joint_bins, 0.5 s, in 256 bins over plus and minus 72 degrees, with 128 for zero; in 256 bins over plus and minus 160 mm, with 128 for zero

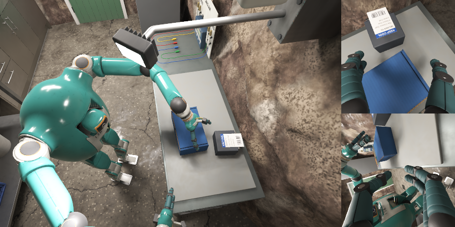R joints 78 57 -77 44 -23 83 -99, 573 -247 138, -1 86 -51, 0 -51 -86, 28, tips 0 -23 145, 12 22 147, -12 22 147. L joints 86 36 -63 72 -120 68 -46, 674 60 153, 57 -14 -81, -22 -98 1, 126, tips 0 80 143, 12 -79 144, -12 -78 144. Torso joints 487. Base. Camera 619 -335 1005, -13 49 -86, 98 21 -3

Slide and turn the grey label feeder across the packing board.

128 128 128 128 128 128 128 56 128 128 128 128 128 128 128 128 128 132 121 126 120 126 131 134 255 128 128 128 128 128 128 128 128 128 128 128 128 128
